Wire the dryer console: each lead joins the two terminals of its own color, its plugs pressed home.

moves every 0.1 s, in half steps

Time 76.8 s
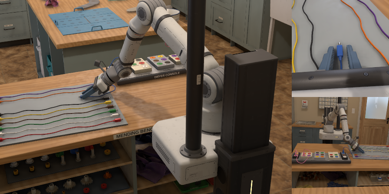C527 R420740724418557499499500600026e502631682

hold
hold
hold
hold
R500498500
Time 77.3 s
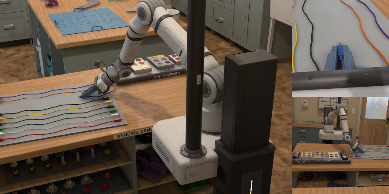C527 R420740724418557499499500600011e502631682

R500488500
R502470503501492493500
R506452510501480486500
R510440517503470480500
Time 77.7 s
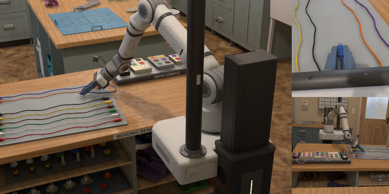C527 R420735725421562494492500600011e504628681

R514436524504460475500
R516436528507454468500
R519430533513444463500
R522424538520434459500
